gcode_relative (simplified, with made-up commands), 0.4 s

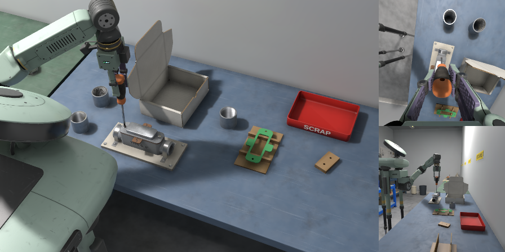R 580 60 237, 0 0 -100, 98 21 0, 31. Base. Camera -346 -634 1249, 61 31 -72, 41 -91 -5

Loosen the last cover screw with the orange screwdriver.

G91 G1 X-0.5 Y0.0 Z5.0 A-0.4 B0.1 C-11.9 S0.0
